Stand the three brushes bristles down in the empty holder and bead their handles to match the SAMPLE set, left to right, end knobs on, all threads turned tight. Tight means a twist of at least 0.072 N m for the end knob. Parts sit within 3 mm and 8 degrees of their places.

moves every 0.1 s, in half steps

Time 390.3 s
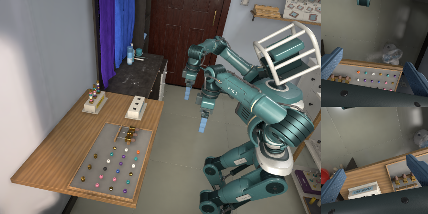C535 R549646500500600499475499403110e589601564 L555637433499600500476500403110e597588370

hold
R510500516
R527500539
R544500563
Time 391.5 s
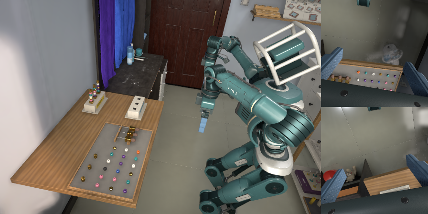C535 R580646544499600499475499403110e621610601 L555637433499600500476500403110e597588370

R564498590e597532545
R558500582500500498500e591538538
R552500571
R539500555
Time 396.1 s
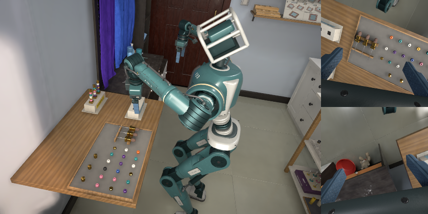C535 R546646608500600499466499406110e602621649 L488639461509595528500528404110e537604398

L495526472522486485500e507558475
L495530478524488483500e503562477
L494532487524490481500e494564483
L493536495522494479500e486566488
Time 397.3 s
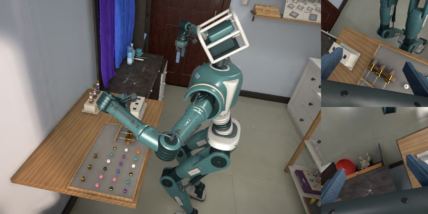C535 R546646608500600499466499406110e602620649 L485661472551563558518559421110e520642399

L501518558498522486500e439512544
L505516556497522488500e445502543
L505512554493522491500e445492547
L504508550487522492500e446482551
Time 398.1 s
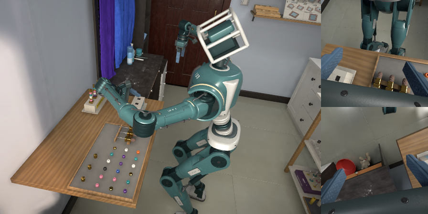C535 R546646608500600499466499406110e602620649 L486665492572564527497541409110e497635420

L496498519476514505500e473454546
L496496515476512505500e479454543
L493496509477508507500e485450540
L492492503477506507500e491448537
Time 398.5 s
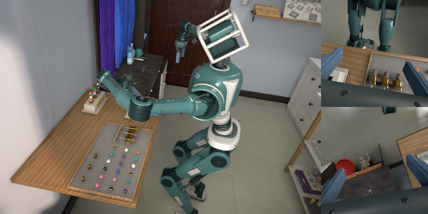C535 R546646608500600499466499406110e602620649 L485664495571570509488524404110e492625430

L490490501479506507500e496450533
L490490499481504508500e498458529
L490490497483502508500e501462524
L491490495485500508500e502466520
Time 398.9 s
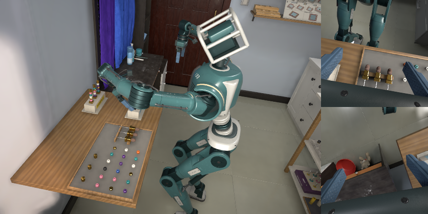C535 R546646608500600499466499406110e602620649 L483662494567574497485509402110e491615436

L491490495487500506500e502470518
L493492495489500505500e502476516
L494494497491500505500e503482512
L496496497
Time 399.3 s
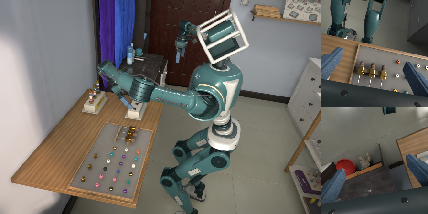C535 R546646608500600499466499406110e602620648 L481660494564576491485501401110e492610440

L498498498
L500500498498500500500
L500500500
hold
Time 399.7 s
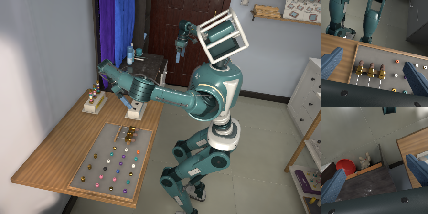C535 R546646608500600499466499406110e602620648 L481660493564576490485500401110e492609440

hold
L497528506502500500460
L491560511502500500460
L488584516500500500460e483528522
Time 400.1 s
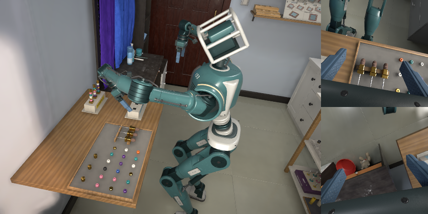C535 R546646608500600499466499406110e602620648 L480668495564576491485500401093e491612441

L486598520500500500460e480534531
L486604520500500502460e478544533
L486604518500500502460e480550533
L488590518500500502465e484546532
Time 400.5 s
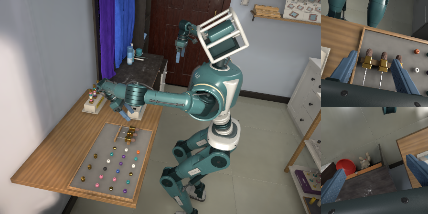C535 R546646608500600499466499406110e602620649 L477691499564576490485500401057e486621448

L490574515e489540526
L491554511e493528521
L495538507
L499518504502500500500
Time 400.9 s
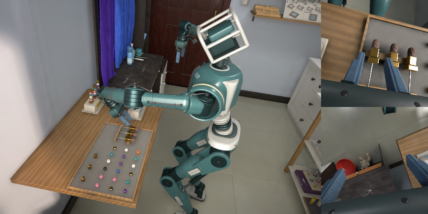C535 R546646608500600499466499406110e602620649 L475701501563577490485500401036e484628453

hold
L500500500
hold
L500502500
L500516498
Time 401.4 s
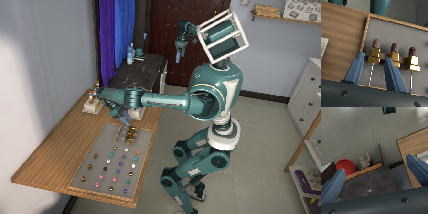C535 R546646608500600499466499406110e602620649 L475702501563577491485501401036e484629453

L500532498e498532498
L500540498
L500538498
L500528500
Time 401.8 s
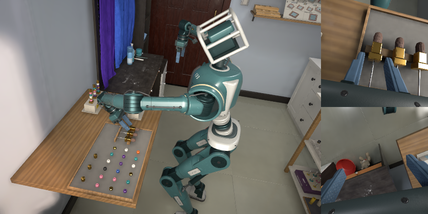C535 R546646608500600499466499406110e602620648 L475710501564577491485501401036e484635454

L502522502
L500512502
L500504500
hold
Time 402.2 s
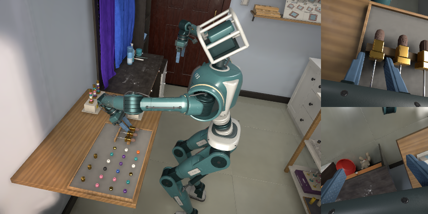C535 R546646608500600499466499406110e602620648 L475712501564577491485501401036e484637454

L500500500498500500478
L500500500
hold
hold
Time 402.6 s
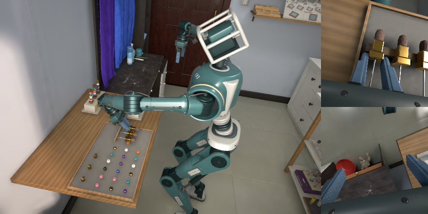C535 R546646608500600499466499406110e602620648 L475712501563577490485500401023e484637455

hold
hold
L500478504503500508500
L501458508504500514500
L500450514505500524500
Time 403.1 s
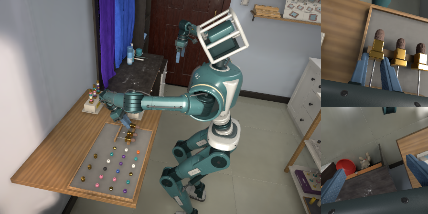C535 R546646608500600499466499406110e602620648 L476706502558581492485500401023e484633452

L501452520503500528500
L499458524504500532500e510446483
L502464528506500533500
L504468534506500533500
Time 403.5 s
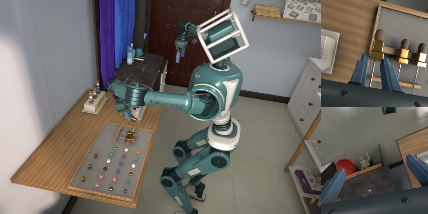C535 R546646608500600499466499406110e602620649 L476698508536593495485500401023e486622447

L505472540506500533500
L508474549506500535500
L513476557506500535500
L514480561506500533500
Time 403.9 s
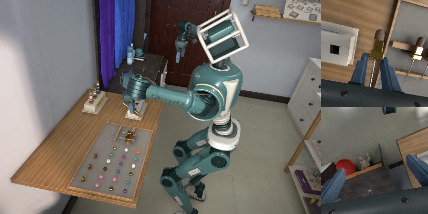C535 R546646608500600499466499406110e602620649 L478692519510599499485501401023e488614450

L514482561506500533500e506460546
L511484559506500533500e510454549
L511484557506500533500e511460553
L513484555506498533500
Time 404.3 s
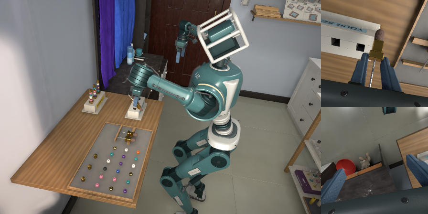C535 R546646608500600499466499406110e602620649 L480688532485599503485501401023e489605460

L513482557506498535500
L511484557504500536500
L511486559506500533500
L509490559506500533500
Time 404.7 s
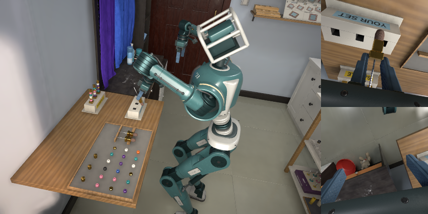C535 R546646608500600499466499406110e602620649 L483685545460591507485501401023e493599475

L509492557506500535500
L507494558506500535500e535488584
L507496560506500535500
L507498560506500533500
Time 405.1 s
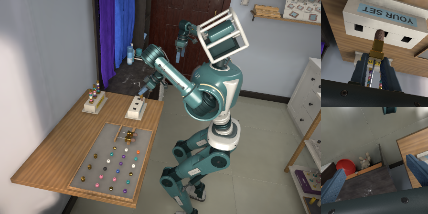C535 R546646608500600499466499406110e602620649 L485684558437577511485501401023e500597493

L507502556506500532500e528522575
L504502546503500528500e513536557
L504502534502500520500e500538534
L502502518e498524516
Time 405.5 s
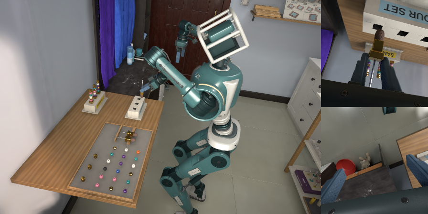C535 R546646608500600499466499406110e602620649 L486685567425565512485501401023e503603505

Le499506504
L500500500500502502500
hold
L500500500500500500500
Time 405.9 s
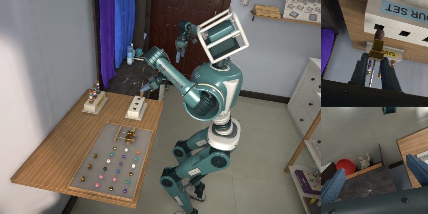C535 R546646608500600499466499406110e602620649 L486685567424564513484501401023e503604506

L498500500
L488502501e491510495
L480506504502500500500e483520490
L481508506e483522490
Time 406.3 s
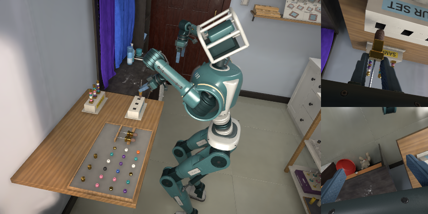C535 R546646608500600499466499406110e602620649 L483685568424564513485502401023e501606505

L484510504502502500500e485520492
L490522501503502496500
L496536500507500491500
L500536500505500493500
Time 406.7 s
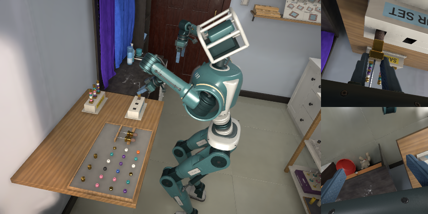C535 R546646608500600499466499406110e602620649 L481691568427566515484506401023e498611503

L502530500504500498500
L502524500502500498500
L502518502
L502510502
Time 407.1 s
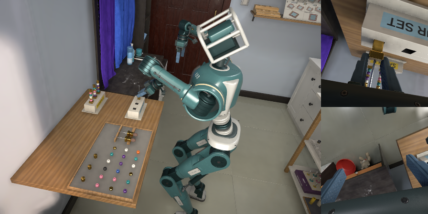C535 R546646608500600499466499406110e602620649 L481696568427567516485507401023e497614504

hold
hold
hold
L504508501497500504500
L504516501493500509500e506520519
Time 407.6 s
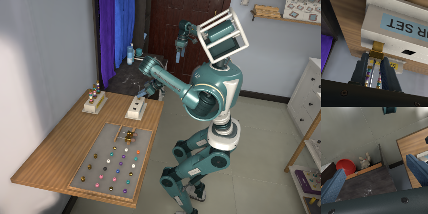C535 R546646608500600499466499406110e602620649 L481696568426566515485505401023e497615505

L502520502495502507500e500530512
L500520500e492528499
L500512498500500500500e494518499
hold
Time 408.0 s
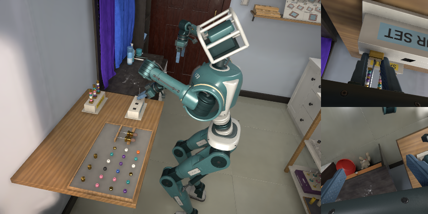C535 R546646608500600499466499406110e602620649 L482700568424564514484503401023e497621506

hold
hold
L500502500500500500513
hold
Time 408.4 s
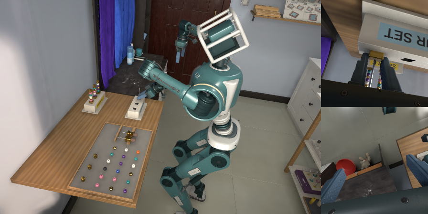C535 R546646608500600499466499406110e602620649 L482700568424564514484503401027e497621506

hold
hold
L500498500
hold
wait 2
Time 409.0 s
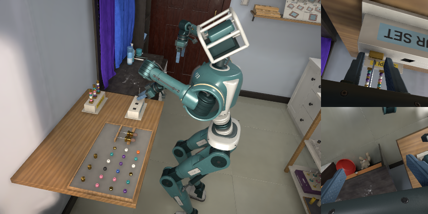C535 R546646608500600499466499406110e602620649 L482700568424564514484502401036e497621506

L518482496500500498500
L535462494499500492500
L537450491496500480500
L529448488494500470500
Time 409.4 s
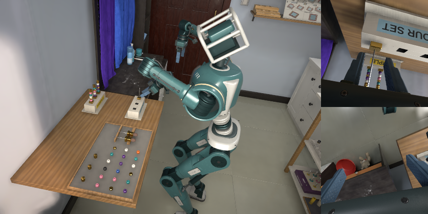C535 R546646608500600499466499406110e602620649 L488692567431571513484502401036e496616504

L517458478494500467500
L507472463494500465500e478478436
L497490446493500463500e472488421
L488502433494500465500
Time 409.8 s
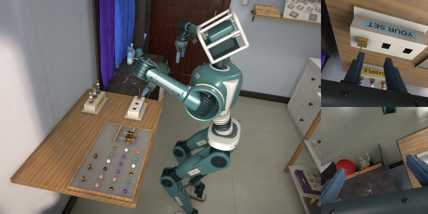C535 R546646608500600499466499406110e602620649 L489687557452587509485502401036e491611489

L483508426494500465500
L483510426494500465500
L483510428493500463500
L483510428493500463500
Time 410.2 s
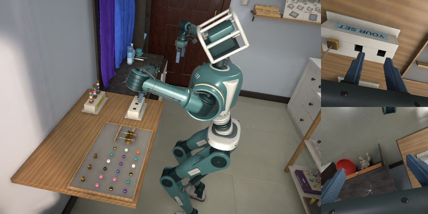C535 R546646608500600499466499406110e602620649 L485689541478597505485502401036e486616469

L483508426494500465500e496518422
L483508426494500465500e501516427
L483506426494500465500
L483506428492500465500
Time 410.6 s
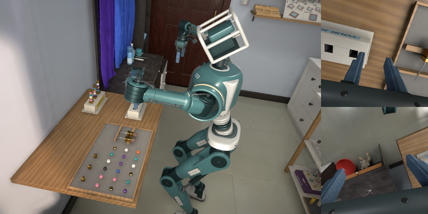C535 R546646608500600499466499406110e602620649 L482690525504600501485502401036e486620452

L483506428492500465500
L483508428494500465500
L483510430494500465500
L483514432494500465500
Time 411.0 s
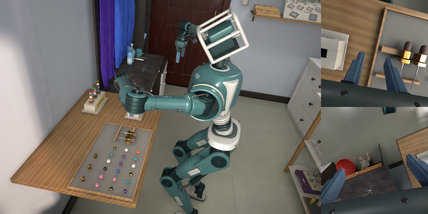C535 R546646608500600499466499406110e602620649 L478692509531595497485501401036e487626443

L486520433494500465500e502524484
L486526435492500465500e499524494
L486530439492500467500e496530502
L487532445494500468500e497534504
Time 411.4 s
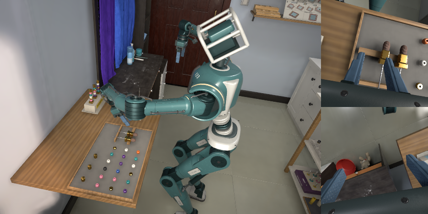C535 R546646608500600499466499406110e602620649 L475698495555583492486500401036e487632440

L489526457495502474500e497528508
L493518473496502482500e497518510
L499510488e497506506
hold
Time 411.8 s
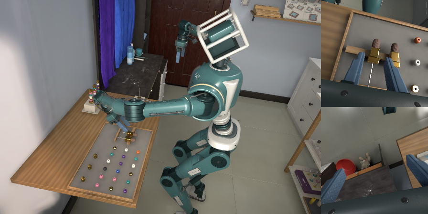C535 R546646608500600499466499406110e602620649 L474702490564577490485500401036e486637442

hold
hold
L498516498
L500532498
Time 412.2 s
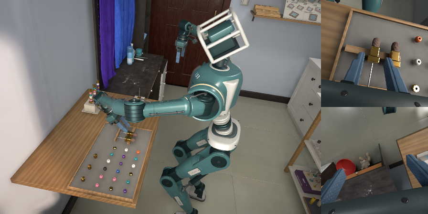C535 R546646608500600499466499406110e602620649 L474704490563577490485500401036e486637442

L500540500
L500536500
L500530500
L500522500
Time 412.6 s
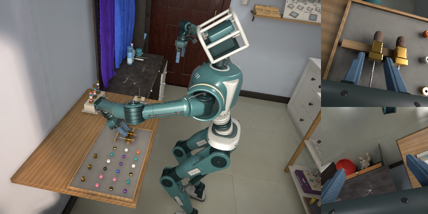C535 R546646608500600499466499406110e602620649 L474711490563577490485500401036e486641444

L500512500
L500504500
hold
L500500500500500500478
hold
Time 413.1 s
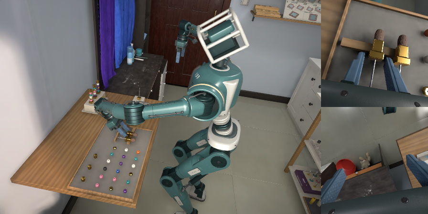C535 R546646608500600499466499406110e602620649 L474712490563577490485500401036e486642444

hold
hold
hold
hold
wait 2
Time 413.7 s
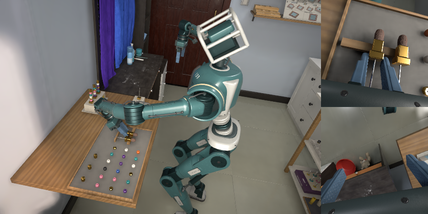C535 R546646608500600499466499406110e602620649 L474712490563577490485500401023e486642444

L500478504501500506500
L499458508502500514500
L500450514505500524500
L501454520506500530500
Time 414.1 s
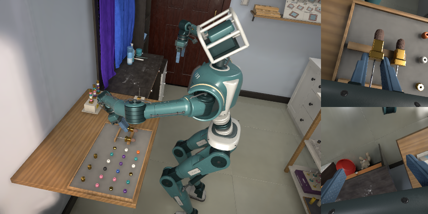C535 R546646608500600499466499406110e602620649 L474704492553585492485500401023e487637440

L501460522506500532500e509458477
L501466526506500532500
L502470532506500533500
L505472538506500533500
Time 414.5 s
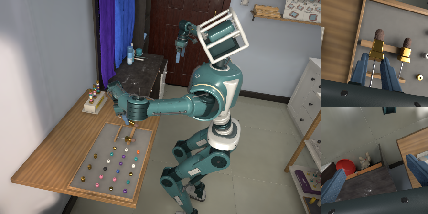C535 R546646608500600499466499406110e602620649 L474697498530595496485500401023e489629435

L508476545506500533500
L511480553506500533500
L513482557506500533500
L513484559506500533500
